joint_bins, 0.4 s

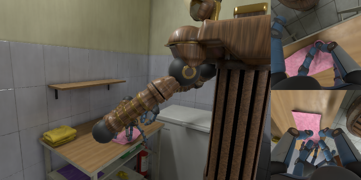R joints 73 74 -117 136 47 -59 -71, 514 -172 103, 32 34 -88, -80 60 -6, 30, tips 0 -25 179, 25 0 179, 0 24 179, -25 0 179. L joints 36 50 -94 111 55 -100 3, 520 20 35, -7 -3 -100, -34 94 0, 2, tips 0 12 179, 115 0 177, 0 -9 180, -115 0 177. Torso joints 383. Base. Camera -132 897 592, 56 -81 -17, -82 -58 3

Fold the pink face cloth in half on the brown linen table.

128 128 128 128 128 128 128 39 128 128 128 128 128 128 128 128 128 128 128 128 126 129 131 123 129 129 125 0 128 128 128 128 128 128 128 128 128 128 128 128 128 128 128 128
